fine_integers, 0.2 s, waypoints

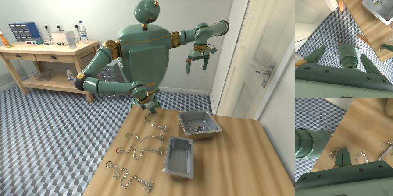R 448 -105 23, -4 44 -90, 99 10 1, 1. L 434 189 227, 0 0 -100, 0 -100 0, 110. Camera 1069 -379 585, -77 29 -56, 39 92 -5
44754,-10547,2305,-18514,-20601,-4414,149,43395,18900,22668,31413,15,-22,11000

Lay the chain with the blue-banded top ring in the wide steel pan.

48112,-10815,10270,-19805,-19414,-5005,32,43375,18924,22647,31411,11,-10,11000
